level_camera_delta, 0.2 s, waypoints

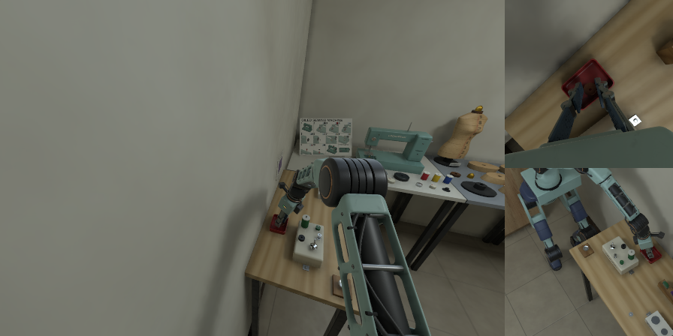R 134 669 627, -19 96 19, 71 0 70, 29. Camera 703, 0 52 86, 100 0 0

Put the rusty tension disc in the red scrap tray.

R500506500500500500494
